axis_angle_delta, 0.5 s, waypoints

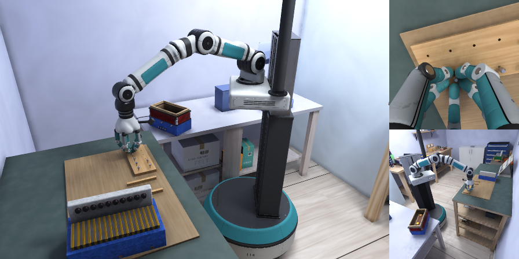R 577 487 890, 0 0 -100, 60 80 0, 16, tips 0 -16 146, 15 -5 146, 9 13 147, -9 13 147, -15 -5 147. Base. Camera 175 1529 1510, 11 -89 -44, -99 -12 -1

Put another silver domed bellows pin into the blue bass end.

position: 0.1 0.1 0.0; thumb: 0.0 -0.1 0.0; index: 0.0 0.0 0.0; middle: 0.0 0.0 0.0; ring: 0.0 0.1 0.0; little: 0.0 0.0 0.0
base: 0.0 0.0 0.0
